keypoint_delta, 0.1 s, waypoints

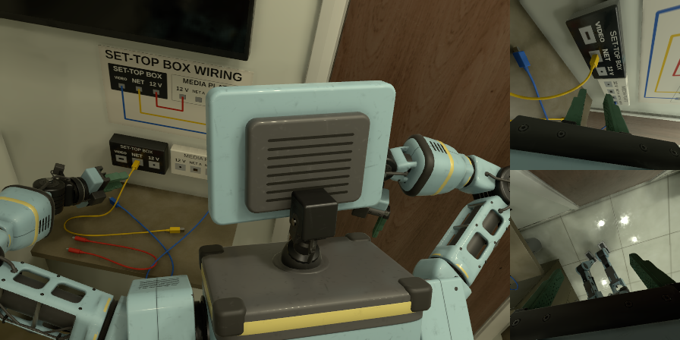R 317 767 691, 0 100 1, 97 0 -24, 110. L -276 843 860, 59 36 72, 51 -86 2, 30. Base. Camera 1010, 7 66 75, 99 -11 0

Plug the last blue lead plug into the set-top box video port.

R501500501499500499500499500 L543494485470536515441535502 B500500500
